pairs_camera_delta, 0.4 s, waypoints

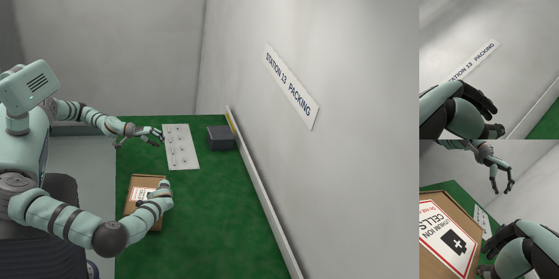R -178 210 1408, -7 51 85, 11 -85 52, 14, tips 8 27 103, 18 53 105, 4 53 105. L -208 14 1512, 69 61 39, -72 52 45, 16, tips 12 -25 105, 17 -54 105, 4 -53 106. Base. Camera 1123, 11 -80 -59

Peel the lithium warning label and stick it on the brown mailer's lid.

R: position x=-49 y=+2 z=-9 rotation rx=+0.0 ry=-0.2 rz=+0.1 grip=+3 thumb thumb_x=+7 thumb_y=-3 thumb_z=+1 index index_x=+0 index_y=+0 index_z=+0 | L: position x=-1 y=+0 z=+0 grip=+1 thumb thumb_x=+0 thumb_y=+0 thumb_z=+0 index index_x=+0 index_y=+0 index_z=+0 middle middle_x=+0 middle_y=+0 middle_z=+0 | base forward=+0 left=+0 turn_left=+0.0
